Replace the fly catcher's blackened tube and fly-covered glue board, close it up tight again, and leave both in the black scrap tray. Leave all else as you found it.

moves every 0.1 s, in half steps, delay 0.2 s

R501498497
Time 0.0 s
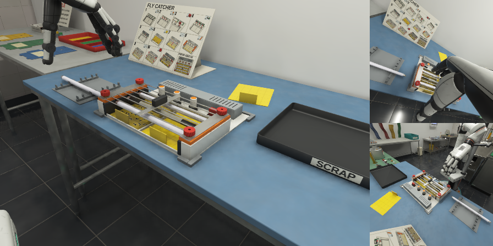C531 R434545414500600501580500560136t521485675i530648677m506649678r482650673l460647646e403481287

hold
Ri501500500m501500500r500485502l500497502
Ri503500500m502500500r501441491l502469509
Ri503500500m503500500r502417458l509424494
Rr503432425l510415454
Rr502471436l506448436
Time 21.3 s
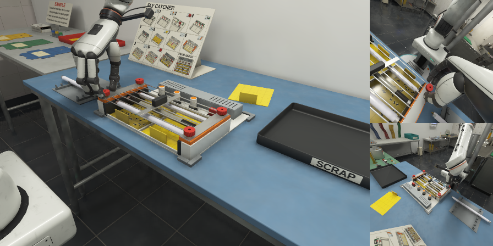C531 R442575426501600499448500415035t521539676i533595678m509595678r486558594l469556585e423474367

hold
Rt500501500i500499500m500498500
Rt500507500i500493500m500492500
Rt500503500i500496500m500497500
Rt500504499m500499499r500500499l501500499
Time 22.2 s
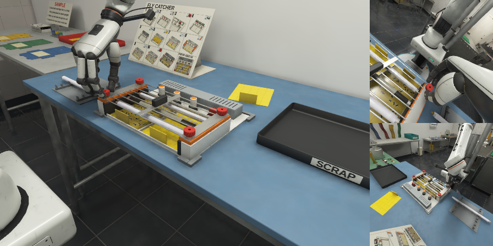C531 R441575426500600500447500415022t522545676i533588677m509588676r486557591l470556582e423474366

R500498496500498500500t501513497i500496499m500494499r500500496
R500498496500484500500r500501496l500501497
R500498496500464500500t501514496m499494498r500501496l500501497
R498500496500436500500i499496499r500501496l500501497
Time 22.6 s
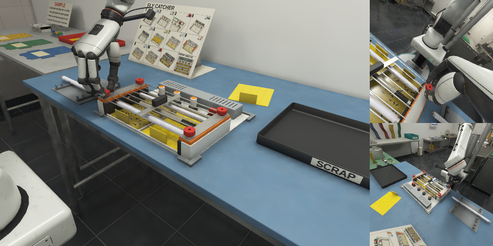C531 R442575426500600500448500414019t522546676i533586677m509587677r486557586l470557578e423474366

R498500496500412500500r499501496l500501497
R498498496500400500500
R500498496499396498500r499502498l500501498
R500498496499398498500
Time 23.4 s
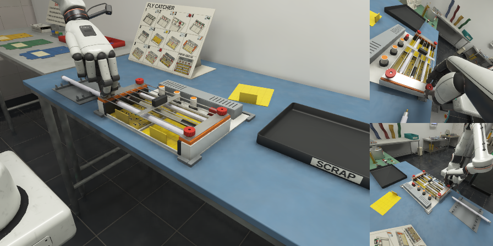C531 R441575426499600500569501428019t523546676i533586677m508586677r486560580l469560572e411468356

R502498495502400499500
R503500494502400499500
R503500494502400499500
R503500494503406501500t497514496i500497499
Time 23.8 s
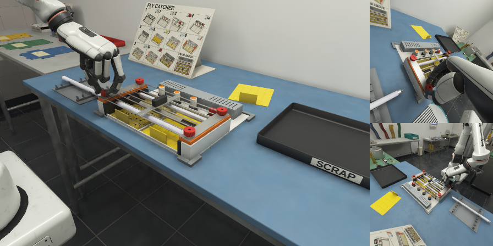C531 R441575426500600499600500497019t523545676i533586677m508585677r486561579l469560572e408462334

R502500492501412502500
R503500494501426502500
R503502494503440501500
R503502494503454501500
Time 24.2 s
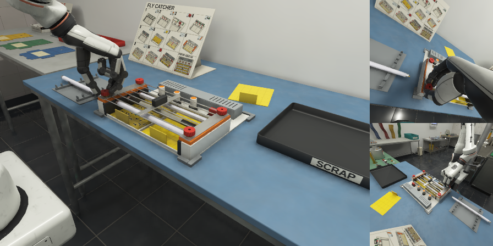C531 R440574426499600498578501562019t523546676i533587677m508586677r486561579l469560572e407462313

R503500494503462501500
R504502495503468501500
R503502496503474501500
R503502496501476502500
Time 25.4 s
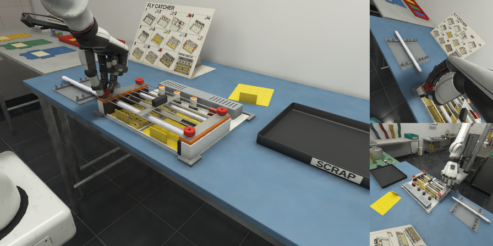C531 R441574425501600499518501598019t522547676i534587677m510587677r486561579l469560572e401463308

R504500498501464502500
R502500499501458502500
R502500499501452502500
R504500498499444503500t499512496i499496499
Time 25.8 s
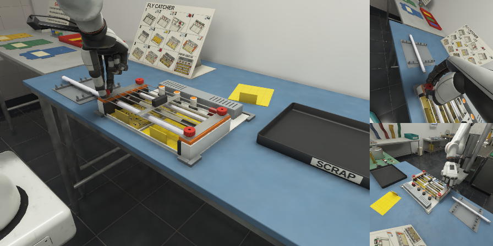C531 R441574425501600500492500600019t521547676i533587677m510588677r486561579l469560572e402463313

R504500500499436503500
R503500501499428503500
R503500501499422503500
R503500501497418504500t501513497
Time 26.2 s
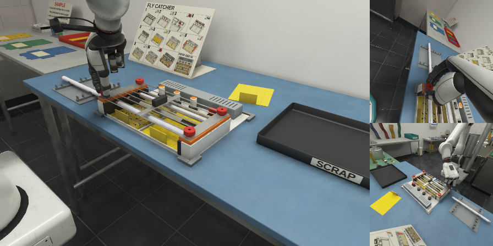C531 R441574425501600501449500586019t520547676i533587677m510588677r486561579l469560572e408462323

R503498501497416504500
R501498502497434504500
R500500500496458502500
R500500500496478502500
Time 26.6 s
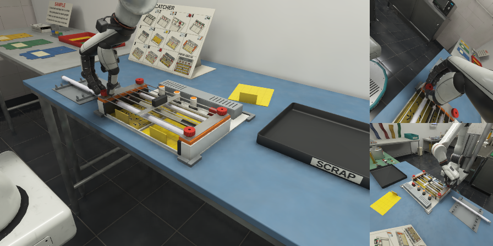C531 R442574426501600501409500541019t521547676i533587677m510587677r486561579l469560572e419464339

hold
hold
R499498498500500500500
hold
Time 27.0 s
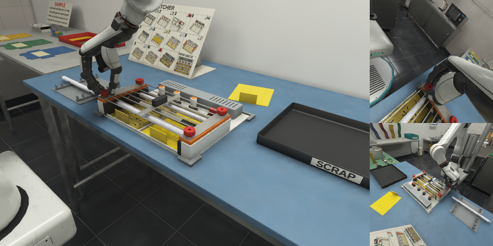C531 R442575426500600500404500528019t522547676i533587677m510587677r486561579l469560572e423465345

Rt500510497i500497500m499494498
Rt500504499i500499500m500498499
R499500498t500499500i500501500m500501500
Rt500499500
R499500498500502500500t500499500i500502500m500502500
R499498498500516500500t500498500i500503500m500503500
R499496498500536500500t500494500i500505500m500505500r500499501l500499501
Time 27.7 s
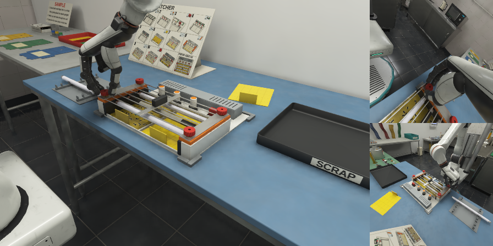C531 R441575426500600500404500528022t522545676i533588677m509588677r486561579l469560572e423465345

R498494496500562500500t500494500r500500505l501498505
R500494496502584499500i500503501m500503501r500498505l500498504
R500492496504590498500t500499500r500498509l501498507
R501492497503586496500i500501500r500498507
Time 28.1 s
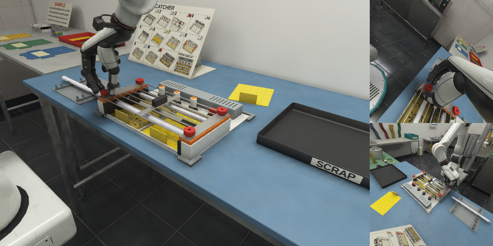C531 R441574426499600499420500560033t521539677i533593677m509593677r486560583l469558575e419464339

R499494498503580496500r500500505l500500504
R499496498503568496500i500501500r500500503l500500502
R499498498503558496500r500500503l500500502
R501498497503552496500l501500502
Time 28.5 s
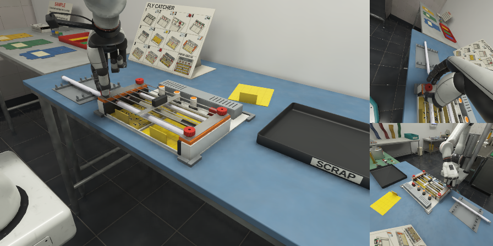C531 R441573425499600499471501596035t521538677i533594678m509594678r486558591l469557581e407462322

R499498498503546496500r500499502l501500502
R500496500501538497500
R500498500501532497500l501499501
R500498500501530497500
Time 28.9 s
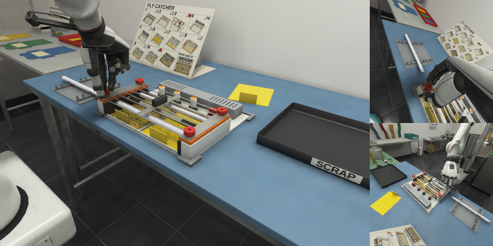C531 R441574425499600499508501600035t521538677i533595678m509594678r486557594l470556584e401463311

R499498498501528497500
R500498500502526499500
R502498499502526499500
R502498499499526498500
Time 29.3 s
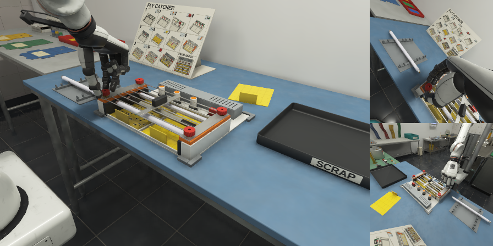C531 R441573425500600500531500595035t521538677i533595678m509594678r486557594l470555584e401464307

R500498500499526498500
R500500500499528498500
R502500499499534498500
R502500499499540498500
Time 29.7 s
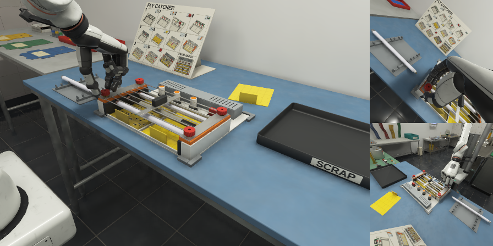C531 R441573425500600500549500587035t521538677i533595678m509594678r486557594l470555584e402464305

R500500500499550498500
R501498502499558498500
R501498502499574498500
R500500500499588498500
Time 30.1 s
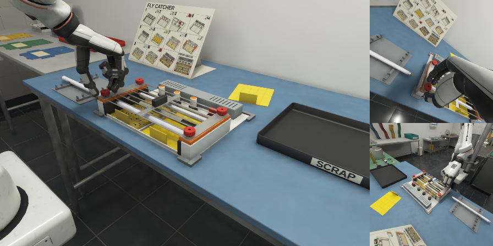C531 R441573425500600500575500566035t521538677i533595678m509594678r486557594l470555584e405463307

R501500502499596498500
R501500502497600499500
R498502501496600502500
R497504499496600502500
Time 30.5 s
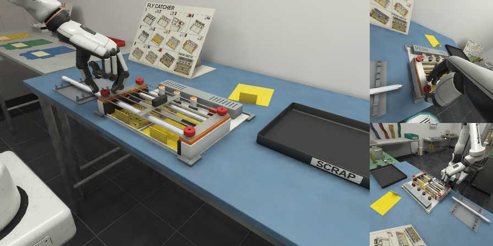C531 R441573426500600502600500505035t521538677i533595678m509594678r486557594l470555584e408462323

R499504498496600502500
R501502497496598502500
R499502498496598502500
R499502498499600503500
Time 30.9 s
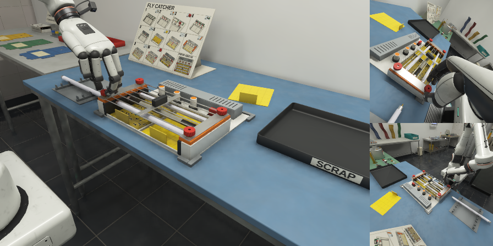C531 R441573426501600501576500435035t521538677i533595678m509594678r486557594l470555584e409465347

R499504498499600503500
R501506497500598504500
R500506500500594504500
R499504498502592504500
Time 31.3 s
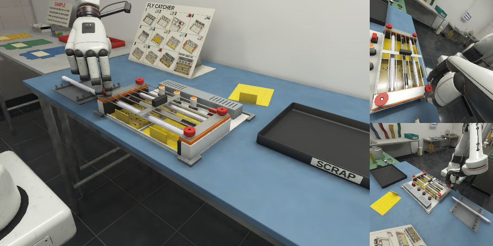C531 R441573426502600500510500401035t521538677i533595678m509594678r486557594l470555584e414471363

R499504498502572504500
R499500498502546504500
R499498498502524504500
hold
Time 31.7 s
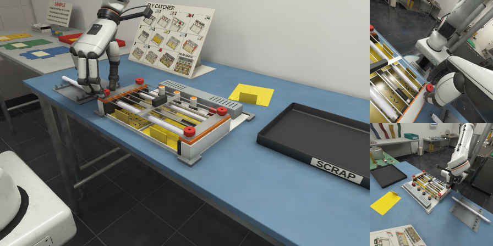C531 R442575426501600499452500412035t521538677i533595678m509594678r486557594l470555584e422474367

hold
Rt500501500i500498500m500498500
Rt500507500i500493500m500495500
Rt500510500i500490500m500495500
Rt500504500i500495500m500495500
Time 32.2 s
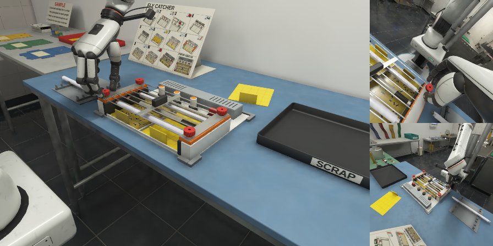C531 R442575426500600500446500416034t522539677i533594678m509594678r486557594l470555584e423474366

Rt500504500i500496500m500495500
Rt500503499i500498499m499498499r500500499
Rt501509498i499496499m499496498r500500496l500501497
Rt501514496i499494498m499494497l501500496
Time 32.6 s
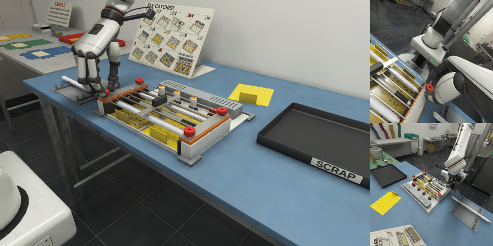C531 R441574426500600500446500416020t522545677i534586678m509588679r486557594l470555584e423474366

R499500498500498500500t501510497i499496499m500495498r500500496l501501496
R499498498500484500500i500496499m500494498r500500496l501501496
R498498496500466500500r500500496
R498498496500438500500t500511497i499494498r500501496l500501497
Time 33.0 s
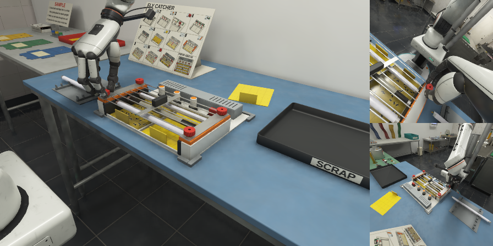C531 R442575426500600500448500414018t522547676i533585678m509588678r486557590l470556580e423474366

R501498497500414500500t499513497m500494498r500501496l500501497
R499498498500402500500t499515496i499494498r500501496l500501497
R498498496499400498500r499501496l500501497
R498498496499396498500m500493497l500501497
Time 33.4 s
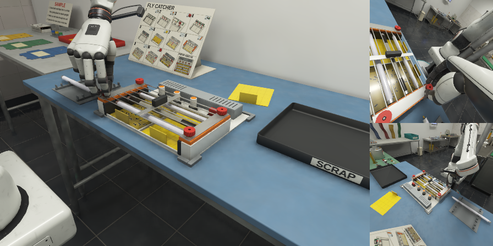C531 R441575426499600501497501400018t522547676i533584678m509587678r486557584l470558576e418473366

R500498496499398498500r499502498
R502498495499400498500
R501498493500398500500
R501498493500398500500m500494498r500502499
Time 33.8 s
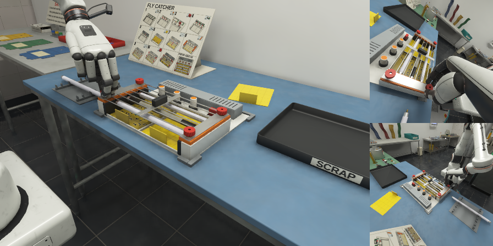C531 R441575426499600500568501427017t522547677i534584677m509587678r486559581l469559573e411468356

R501498493502398499500
R501498493502398499500
R502498492502400499500
R503500494502406499500
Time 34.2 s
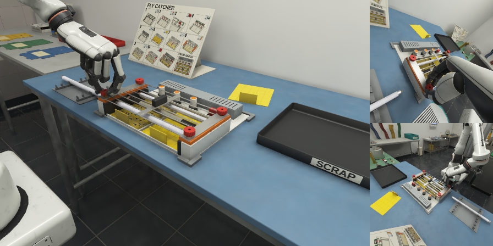C531 R441574426499600499600501496018t523546677i534584677m509587678r486560580l469559572e408462335

R502500492503412501500
R502500492503426501500
R503500494503438501500
R503500494503452501500
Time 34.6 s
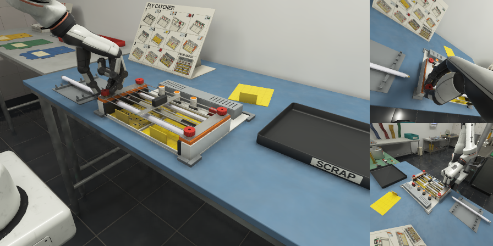C531 R441574426500600499579501561017t523547677i534584677m509587678r486561580l469559572e407462313

R503500494503460501500t497514495
R504500495503468501500
R504500495501474502500
R504500495501474502500
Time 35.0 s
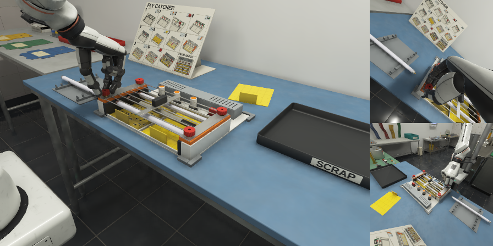C531 R441574426500600499553500585017t523547676i534585678m509587678r486561580l469559572e404464306

R503500496501476502500
R503500496501478502500
R504500495501478502500
R503500496500476500500
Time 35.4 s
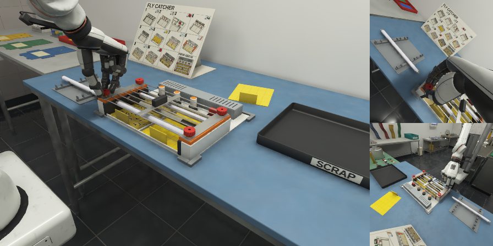C531 R441574426500600500536500593017t522548676i534585678m509588678r486561580l469559572e402464306

R503500496500476500500
R504500498499474503500
R504500498499472503500
R504500498501468502500
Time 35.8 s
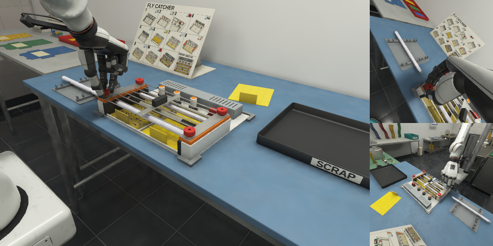C531 R441574426501600500518500598017t522548676i534585678m509588678r486561580l469559572e401463308

R504500498501466502500
R504500498499460503500
R504500498499452503500
R504500498501446502500
